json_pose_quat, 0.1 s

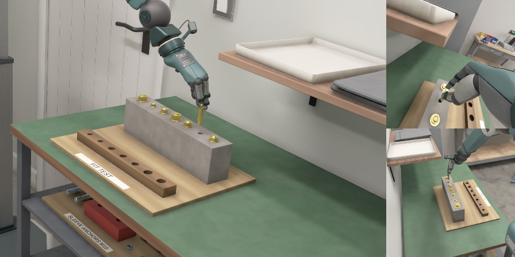R 791 179 187, 9 36 -93, 97 -26 -1, 3, tips 15 33 124, 17 56 125, 7 45 63. Base. Camera 1711 -802 657, -64 67 -37, 69 72 11
{"arm": {"position": [0.791, 0.179, 0.187], "rotation": [0.117, -0.779, -0.598, -0.147], "gripper": 0.003, "thumb": [0.015, 0.033, 0.124], "index": [0.017, 0.056, 0.125], "middle": [0.007, 0.045, 0.063]}, "base": [0.000, 0.000, 0.000]}

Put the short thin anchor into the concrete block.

{"arm": {"position": [0.794, 0.181, 0.176], "rotation": [0.116, -0.779, -0.597, -0.152], "gripper": 0.000, "thumb": [0.016, 0.045, 0.120], "index": [0.018, 0.046, 0.122]}}
